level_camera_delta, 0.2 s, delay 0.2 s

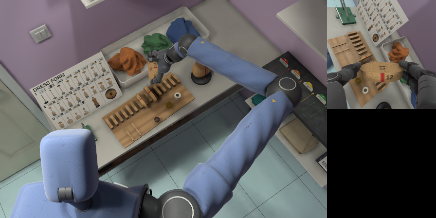R -128 1361 919, -49 83 24, -3 -30 95, 103, tips 0 -66 177, 15 56 179, -15 62 178. Base. Camera 1668, -5 89 45, 100 5 0

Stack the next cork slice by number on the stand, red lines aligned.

R598451551505519527485t500507501i500499500m500489500 B500500500
